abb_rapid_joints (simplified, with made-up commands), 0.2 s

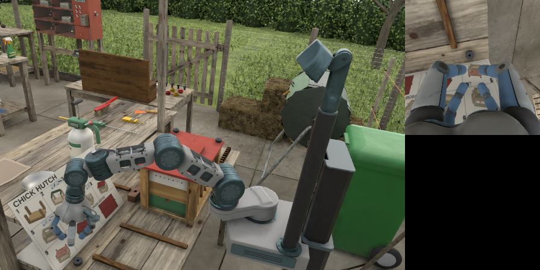R joints -33 5 48 60 0 63 -2, 680 347 131, 14 8 -99, 85 49 16, 42, tips 0 -31 158, 30 0 157, 0 30 157, -30 0 157. Torso joints 584. Base. Camera 117 1011 950, 18 -87 -45, -97 -24 8
MoveAbsJ [-33.0,5.0,48.0,60.1,0.0,62.6,-2.0], v10, fine, tool0;
g_MoveTo 41.9;
Set_thumb [0.0,-30.8,157.7];
Set_index [30.2,0.0,157.1];
Set_middle [0.0,30.2,157.1];
Set_ring [-29.9,0.0,157.3];
Set_torso [584.3];
Set_base [0.0,0.0,0.0];

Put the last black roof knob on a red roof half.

MoveAbsJ [-32.3,4.1,52.1,55.0,-0.3,64.9,-4.6], v150, fine, tool0;
g_MoveTo 42.2;
Set_thumb [0.0,-30.4,157.9];
Set_index [30.5,0.0,157.3];
Set_middle [0.0,30.5,157.2];
Set_ring [-30.9,0.0,156.9];
